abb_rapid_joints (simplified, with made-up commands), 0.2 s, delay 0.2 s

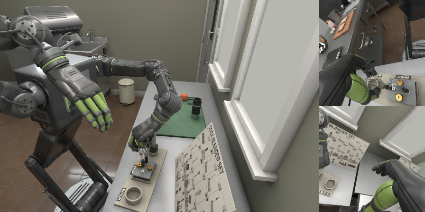R joints 3 137 28 116 120 -62 44, 392 -245 443, 0 0 -100, 100 0 0, 96, tips 15 -12 123, 21 106 124, 4 106 125, -13 107 122, -28 104 102. L joints 94 9 -96 68 132 -81 -83, 442 -51 195, 0 0 -100, 74 67 0, 30, tips 15 -24 124, 23 -67 125, 7 -71 125, -10 -43 56, -22 -42 51. Torso joints 445. Base. Camera 709 -552 721, -32 80 -51, 92 39 3
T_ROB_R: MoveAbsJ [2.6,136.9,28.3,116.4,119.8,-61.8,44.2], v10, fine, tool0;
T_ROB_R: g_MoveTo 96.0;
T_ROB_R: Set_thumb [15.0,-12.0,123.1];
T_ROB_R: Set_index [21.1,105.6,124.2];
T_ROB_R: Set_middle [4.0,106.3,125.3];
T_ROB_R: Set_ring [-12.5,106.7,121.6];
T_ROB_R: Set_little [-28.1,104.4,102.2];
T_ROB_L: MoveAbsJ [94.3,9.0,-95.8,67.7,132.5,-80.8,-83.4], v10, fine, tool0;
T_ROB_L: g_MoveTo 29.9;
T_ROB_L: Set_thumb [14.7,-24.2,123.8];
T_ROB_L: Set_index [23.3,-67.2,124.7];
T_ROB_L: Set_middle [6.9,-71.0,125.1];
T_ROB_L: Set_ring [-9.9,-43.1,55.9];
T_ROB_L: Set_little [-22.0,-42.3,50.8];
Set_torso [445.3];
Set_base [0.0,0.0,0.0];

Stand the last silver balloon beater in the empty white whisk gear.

T_ROB_L: MoveAbsJ [93.7,8.8,-95.9,67.9,132.0,-80.3,-83.4], v40, fine, tool0;
T_ROB_L: g_MoveTo 15.4;
T_ROB_L: Set_thumb [15.0,-33.2,122.0];
T_ROB_L: Set_index [22.8,-65.4,124.3];
T_ROB_L: Set_middle [6.8,-65.2,123.4];
T_ROB_L: Set_ring [-10.0,-43.3,55.8];
T_ROB_L: Set_little [-21.7,-42.3,50.7];
